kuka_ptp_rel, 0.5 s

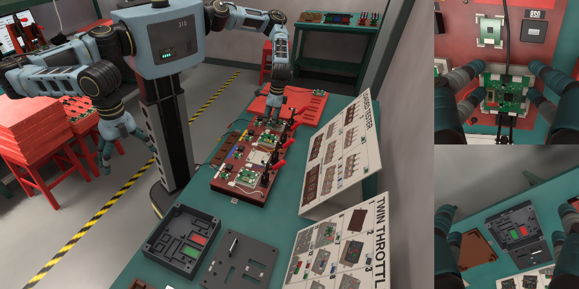R joints 80 79 -73 113 -89 97 123, 417 -360 258, 0 0 -100, 0 100 0, 112, tips 19 -66 131, 19 66 131, -19 66 131, -19 -66 131. L joints 56 71 -82 115 74 -70 -16, 380 273 62, -3 -9 -100, -48 87 -7, 47, tips 19 32 131, 19 -31 131, -19 -32 131, -19 32 131. Torso joints 757. Base. Camera 981 -472 707, -62 46 -64, 62 78 -5

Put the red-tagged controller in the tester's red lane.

R: PTP_REL {A1 0.00, A2 -0.04, A3 0.00, A4 -0.05, A5 0.00, A6 0.02, A7 -0.01}
L: GRIP(60.0)
L: SET_thumb({thumb_x 0.0, thumb_y 5.8, thumb_z -0.1})
L: SET_index({index_x 0.0, index_y -6.7, index_z -0.5})
L: SET_middle({middle_x 0.0, middle_y -10.6, middle_z 2.4})
L: SET_ring({ring_x 0.0, ring_y 11.1, ring_z 2.4})
